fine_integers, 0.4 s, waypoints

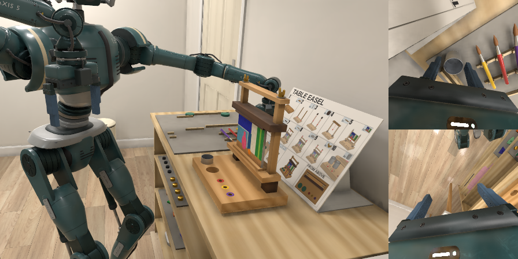R 302 -264 266, 0 0 -100, 0 100 0, 110. L 568 475 52, 0 -1 -100, -100 0 0, 56. Base. Camera 887 -739 483, -46 83 -33, 87 49 4
30240,-26445,26600,-4,31415,2,11000,56796,47500,5188,22180,-22204,73,5595,0,0,0

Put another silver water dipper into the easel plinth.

30239,-26445,26602,-5,31415,1,11000,56806,47494,5216,22183,-22202,74,3036,13,-25,4
